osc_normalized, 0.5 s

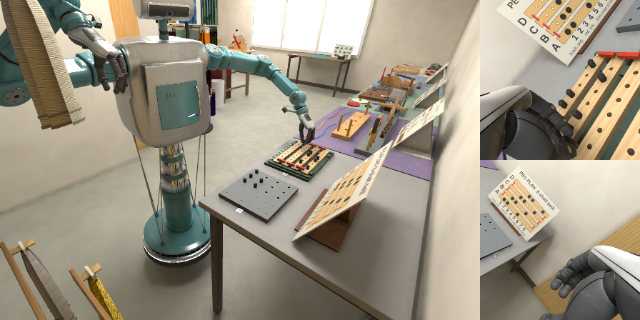R 356 -330 433, 0 0 -100, 95 30 0, 33, tips 15 23 124, 24 71 125, 6 70 125. L 484 506 68, 0 0 -100, -99 17 0, 7, tips 15 -36 124, 23 -57 125, 6 -57 125. Base. Camera 1042 -542 595, -60 62 -50, 70 71 4

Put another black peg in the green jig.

[0.000, 0.000, 0.000, 0.000, 0.000, 0.000, 0.32, 0.000, 0.000, 0.000, 0.000, 0.000, 0.000, 0.000, 0.000, 0.000, -0.008, 0.098, -0.073, 0.000, 0.000, 0.000, 1.00, -0.006, 0.023, 0.007, 0.006, -0.011, 0.005, 0.001, -0.011, 0.004, 0.000, 0.000, 0.000]
